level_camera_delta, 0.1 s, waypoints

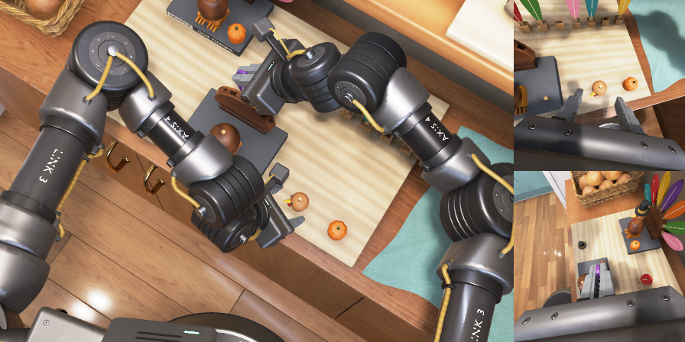R -10 1059 470, -54 77 35, 54 0 84, 5. L 64 1197 291, 48 82 31, 54 0 -84, 58. Camera 1278, 1 96 28, 100 -1 0

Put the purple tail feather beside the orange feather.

R500504502500499500495 L501500500500499499500
